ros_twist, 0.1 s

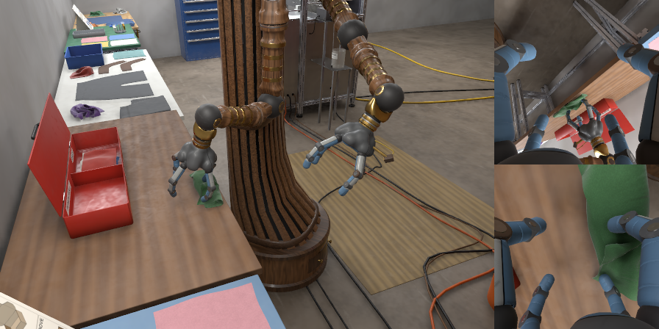R -47 -661 893, -33 -6 -94, 92 -23 -31, 126, tips 0 -72 179, 74 0 178, 0 73 179, -72 0 179. L 406 -547 990, -44 -40 -81, 70 -72 -2, 160, tips 0 89 179, 90 0 179, 0 -90 179, -90 0 179. Base. Camera 643 -1505 1599, -41 76 -51, 89 46 -3

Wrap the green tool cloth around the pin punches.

right_twist: {linear: {x: -0.004, y: -0.015, z: 0.002}, angular: {x: -0.01, y: -0.04, z: 0.03}}
right_gripper: {position: 0.134}
right_thumb: {thumb_x: 0.000, thumb_y: -0.011, thumb_z: 0.000}
right_index: {index_x: 0.018, index_y: 0.000, index_z: 0.005}
right_middle: {middle_x: 0.000, middle_y: 0.000, middle_z: 0.000}
right_ring: {ring_x: -0.017, ring_y: 0.000, ring_z: 0.000}
left_twist: {linear: {x: 0.000, y: 0.000, z: 0.000}, angular: {x: 0.00, y: 0.00, z: 0.00}}
left_gripper: {position: 0.159}
left_thumb: {thumb_x: 0.000, thumb_y: 0.000, thumb_z: 0.000}
left_index: {index_x: 0.000, index_y: 0.000, index_z: 0.000}
left_middle: {middle_x: 0.000, middle_y: 0.000, middle_z: 0.000}
left_ring: {ring_x: 0.000, ring_y: 0.000, ring_z: 0.000}
cmd_vel: {linear: {x: 0.000, y: 0.000}, angular: {z: 0.00}}
